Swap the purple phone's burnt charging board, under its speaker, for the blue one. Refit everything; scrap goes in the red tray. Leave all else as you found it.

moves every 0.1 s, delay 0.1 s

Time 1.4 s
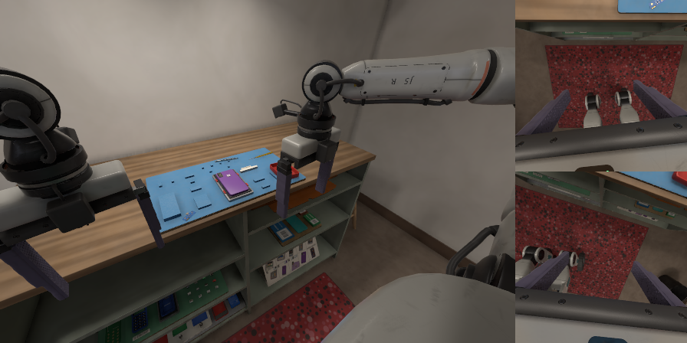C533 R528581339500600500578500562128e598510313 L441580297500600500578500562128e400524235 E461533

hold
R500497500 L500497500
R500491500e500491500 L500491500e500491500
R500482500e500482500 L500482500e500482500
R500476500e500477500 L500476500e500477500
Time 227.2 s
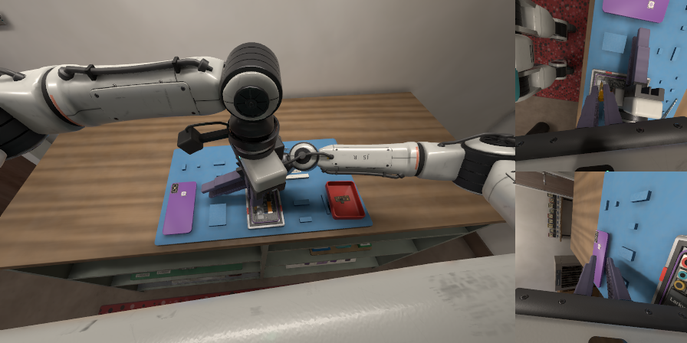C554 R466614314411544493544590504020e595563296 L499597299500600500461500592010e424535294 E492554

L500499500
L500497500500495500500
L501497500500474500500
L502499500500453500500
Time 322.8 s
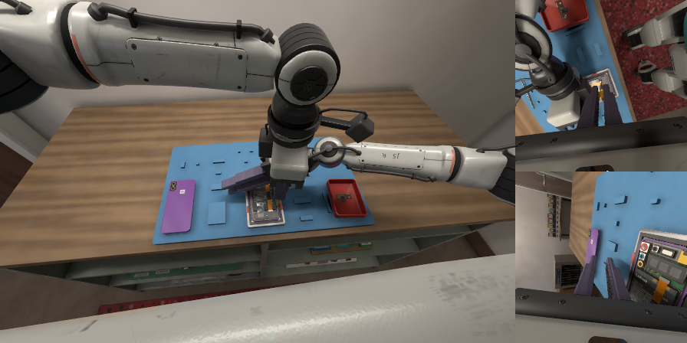C555 R480611315410544493544590504020e606562290 L512593301500600500500500400010e438519294 E492554

L499500500499441500500e499492498
L499500500500441500500
L499500499500441500500
L499500499500441500500e500488497
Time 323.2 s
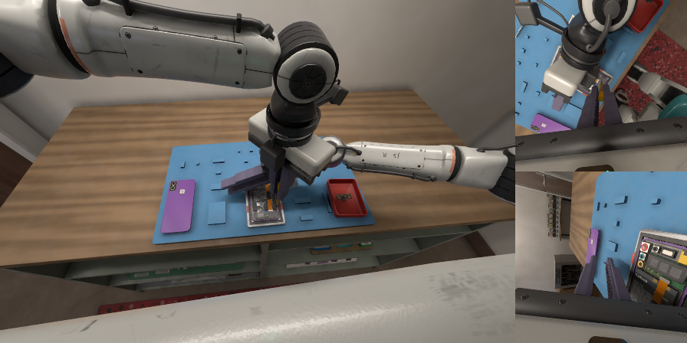C555 R480611315411544493544590504020e606562290 L512593301500600500578500437010e438515293 E492554

L499500499500440500500
L500500498500440500500
L500500498500441500500e502490497
L501500499500441499500e503485495
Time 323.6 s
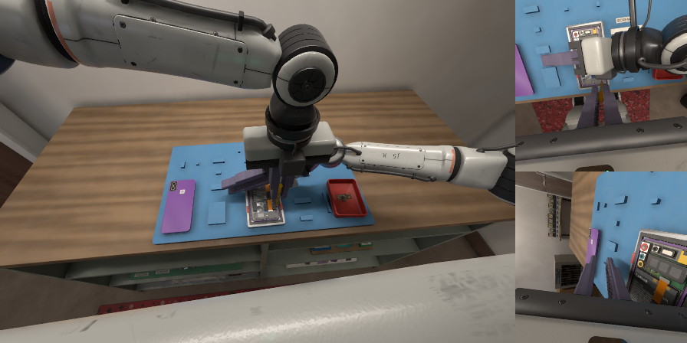C555 R480611315410544493544590504020e606562290 L512593300500600500598500522010e438511292 E492554

L501500499500441500500
L501500499500445500500
L501502500500465500500
L499504500
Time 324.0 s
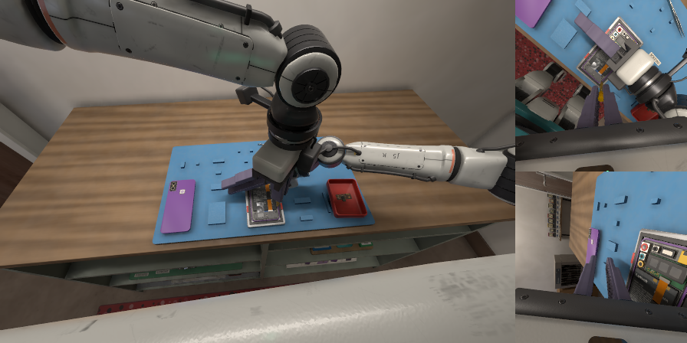C555 R480611315410544493544590504020e606562290 L512593300500600500550500586010e440505290 E492554

hold
hold
hold
L500501500500525500500
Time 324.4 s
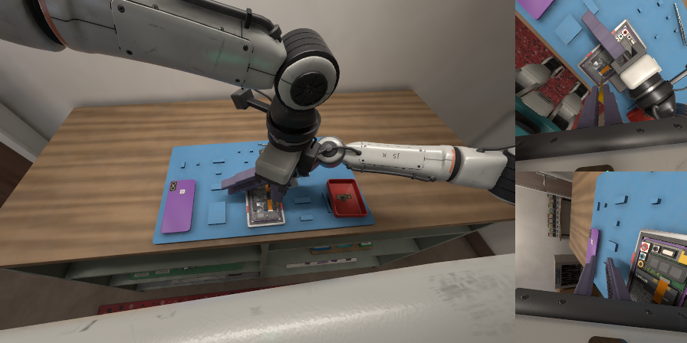C554 R480611315410544493544590504020e606562290 L512594300500600500546500589010e441505290 E492554

L499501501500550500500e495510504
L499501502500559500500
L500501502500560500500
L500501501500560500500e497511503
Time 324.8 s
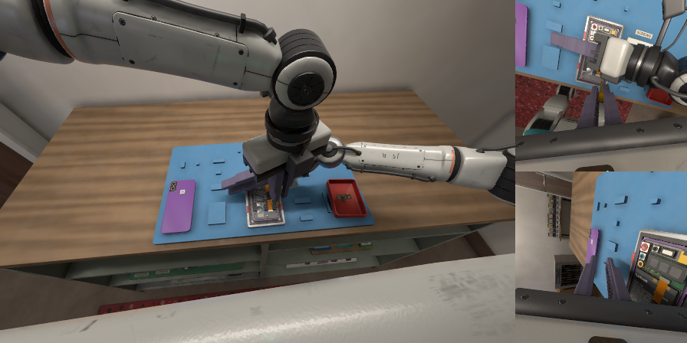C554 R480611315411544493544590504020e606562290 L512594300500600500593500538010e439509291 E492554

L500501501500560500500
L501501501500559500500
L501501501500559500500e500511503
L501501501500560500500
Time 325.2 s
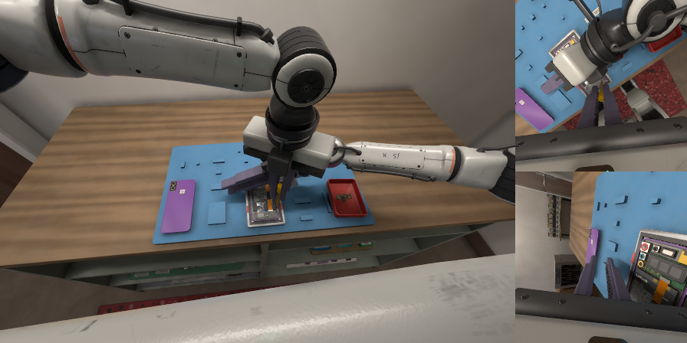C554 R480611315411544493544590504020e606562290 L512594301500600500587500451010e438514293 E492554

L501501501500560500500
L501501501500560500500e500508502
L502501500501560500500
L502501500501559500500
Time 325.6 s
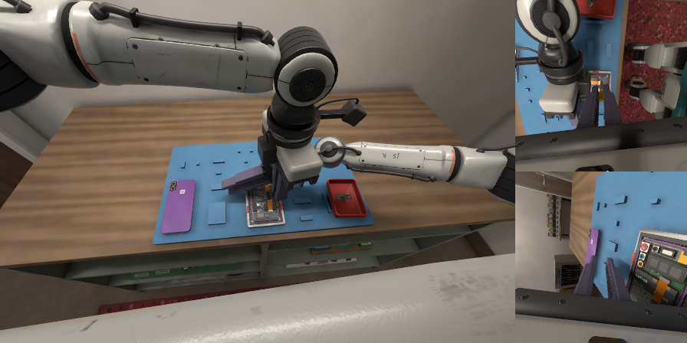C555 R480611315411544493544590504020e606562290 L512594301500600499516499401010e438518294 E492554

L501501499500559500500e500507501
L501501499500559500500
L500501499500559500500
L500501499500560500500e500506501
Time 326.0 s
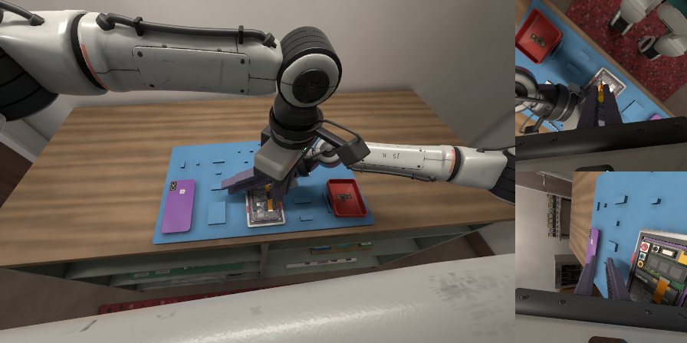C555 R480611315411544493544590504020e606562290 L513594300500600500433500426010e438521294 E492554

L500501499500560500500
L500501499500559500500e500505501
L499501499500559500500
L499501499500559500500
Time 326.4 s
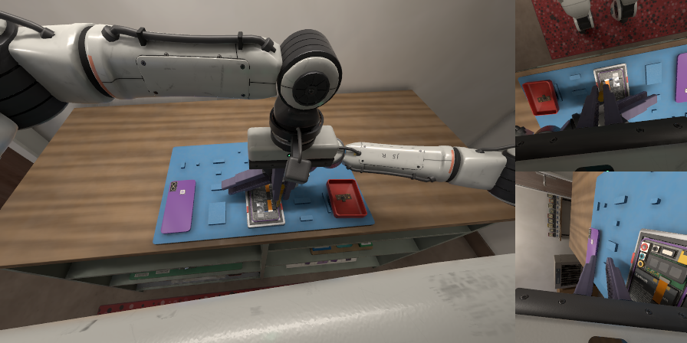C555 R480612315410544493544590504020e606562290 L513595300499600500400499507010e438525295 E492554

L499501500500559500500e499503500
L499501500500560500500
L499501500500555500500
L499501500500534500500
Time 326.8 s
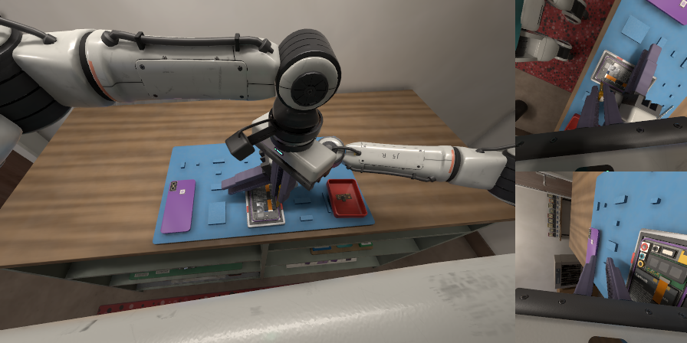C554 R480611315411544493544590504020e606562290 L512594300500600500451500587010e438527295 E492554

L500501501500512500500
L500501501
hold
hold
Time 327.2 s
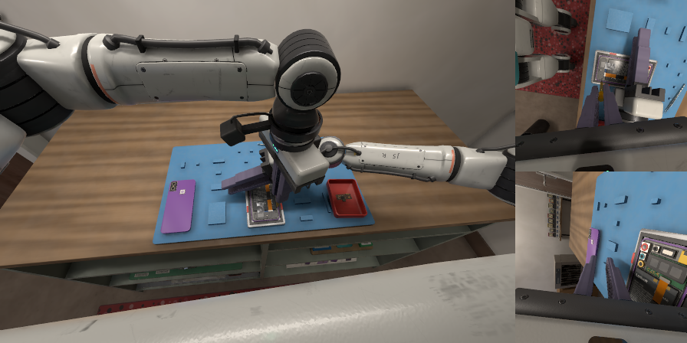C554 R480611315411544493544590504020e606562290 L512594300500600500460500592010e438527295 E492554

L500499500
L500497500500496500500
L501497500500475500500e499493499
L501498501500452500500
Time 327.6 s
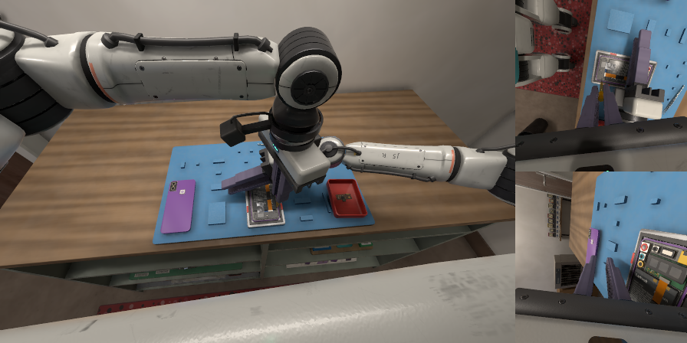C555 R480611315410544493544590504020e606562290 L512593300500600500454500589010e438527295 E492554

L501500501500442500500
L500500501500441500500e500496500
L500500501500441500500
L500500501500441500500e500493499
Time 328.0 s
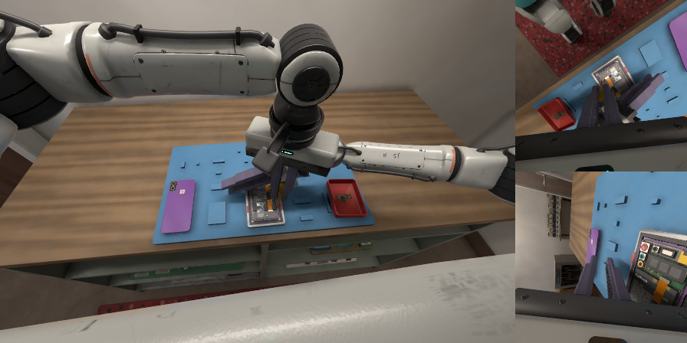C555 R480611315410544493544590504020e606562290 L513593300500600500403500523010e438525295 E492554

L500500501500441500500
L500500501500441500500
L499500501500441500500e500493499
L499500501500440500500
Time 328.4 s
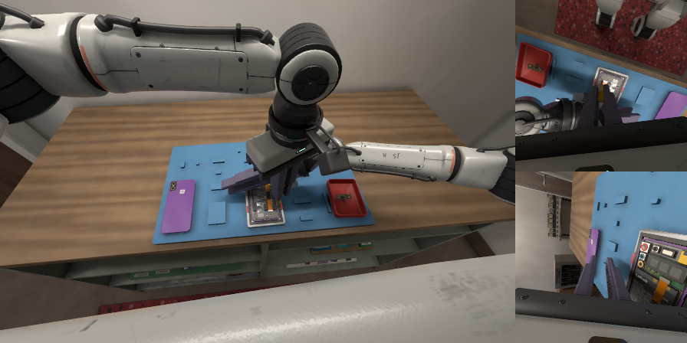C555 R480611315410544493544590504020e606562290 L513593300500600500421500439010e438522294 E492554

L499500500500440500500e500493499
L499500500500441500500
L499500500500441500500e500491498
L499500500499441500500
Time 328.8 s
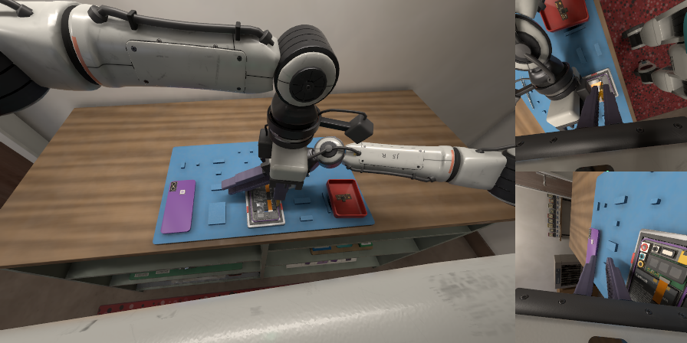C555 R480612315410544493544590504020e606562290 L512593301500600500499500400010e438519294 E492554

L499500500499441500500e501491498
L499500500500440500500
L499500499500441500500e500489497
L500500499500441500500
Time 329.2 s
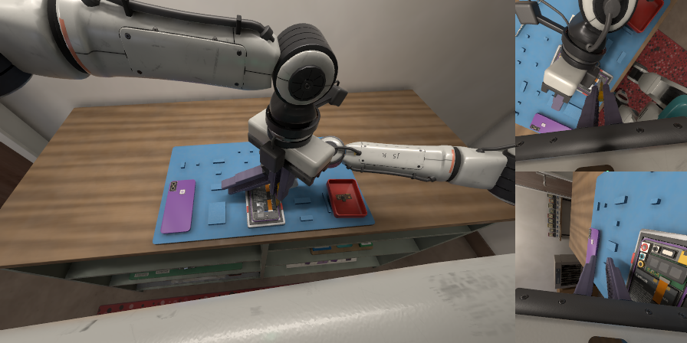C555 R480611315411544493544590504020e606562290 L512593301500600500578500437010e438515293 E492554

L500499498500441500500
L500500498500441500500e502487496
L500500499500441499500
L501500499500440500500
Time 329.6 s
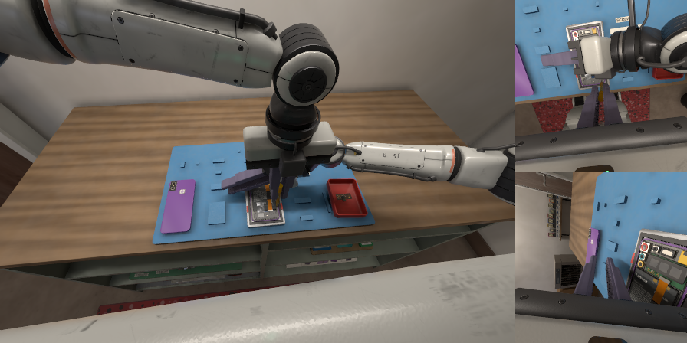C555 R480611315411544493544590504020e606562290 L512593300500600500598500521010e439510292 E492554

L501500499500440500500e505486495
L501500500500445500500
L501502500500466499500
L500504500500488499500
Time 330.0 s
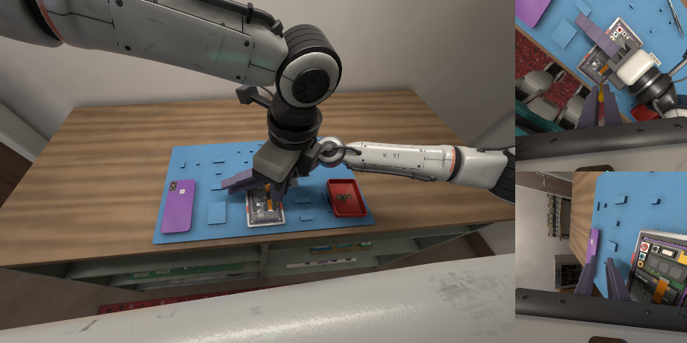C554 R480611315410544493544590504020e606562290 L512593300500600500550500586010e441504290 E492554

hold
hold
hold
L500501500
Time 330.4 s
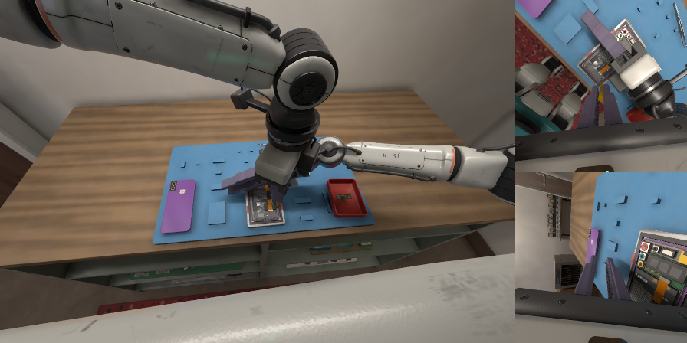C554 R480611315410544493544590504020e606562290 L512594300501600500546499589010e441504290 E492554

L500500500
L500498500
L500497500
hold
L500501500
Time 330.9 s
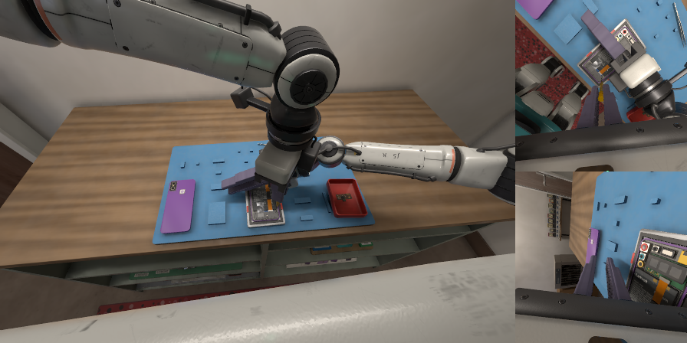C555 R480611315410544493544590504020e606562290 L512593300500600500547499588010e441504289 E492554

L500503500
L500503499
L500502499
hold
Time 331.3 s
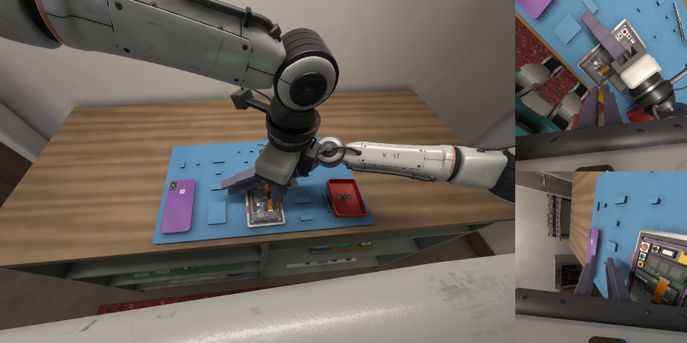C555 R480611315410544493544590504020e606562290 L512594300500600501547499588010e441504290 E492554

hold
hold
hold
L499501500499525500500e499505502
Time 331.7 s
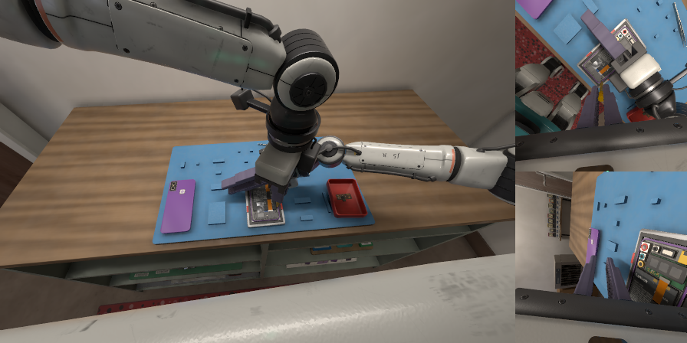C555 R480611315411544493544590504020e606562290 L512594300500600501547499588010e441504290 E492554

L499501500500550501500
L499501501500559500500
L499501501500559500500e496514505
L500501501500559500500
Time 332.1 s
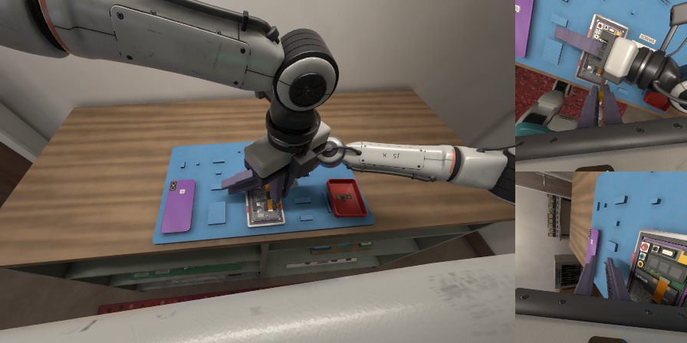C554 R480611315411544493544590504020e606562290 L512594300501600500593499537010e439509291 E492554

L500501501500559500500
L500501501500559500500e499511503
L500501501500559500500
L501501501500560500500
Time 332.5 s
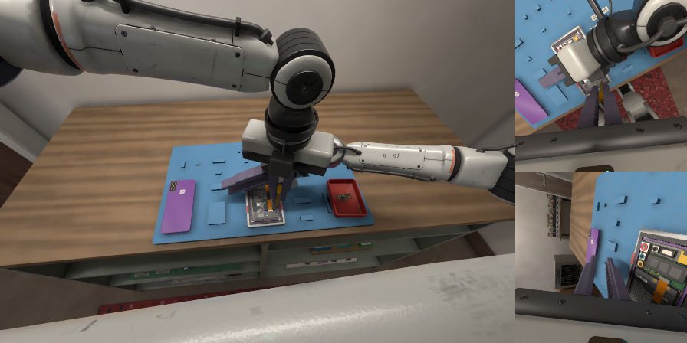C555 R480611315411544493544590504020e606562290 L512594300501600500592499461010e438513293 E492554

L501501501500560500500e499508502
L501501501501559500500
L501501501501559500500
L500501500500559500500e502509502
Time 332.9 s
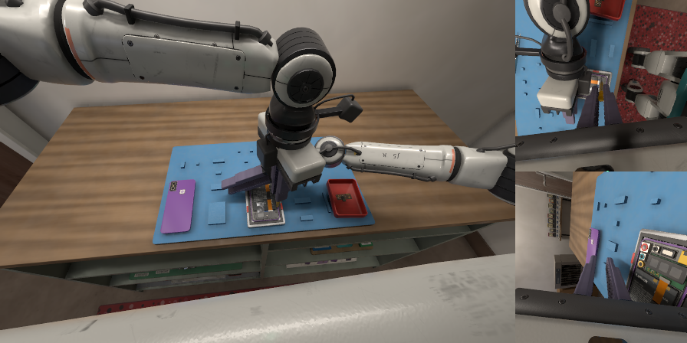C555 R480611315411544493544590504020e606562290 L512594300501600500527500404010e437517294 E492554

L500501500500559500500
L500501500501559500500e501505501
L500501500501560500500
L501501499500560501500
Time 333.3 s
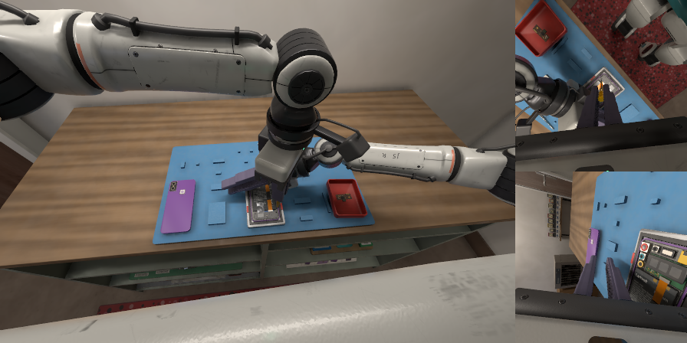C555 R480611315411544493544590504020e606562290 L512594300500600500442500419010e437521294 E492554

L500501499500559501500e503506501
L500501499500559500500
L499501499500559500500
L499501499500559500500e499502500
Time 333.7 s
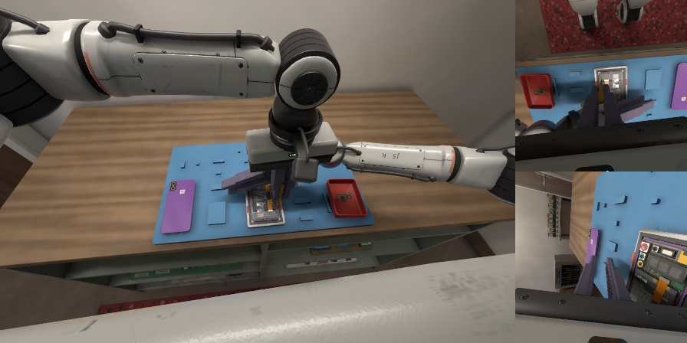C554 R480611315410544493544590504020e606562290 L513594300500600500400500495010e438524295 E492554

L499501500500560500500
L499501500500560501500
L499501500500555501500
L500501500500534500500
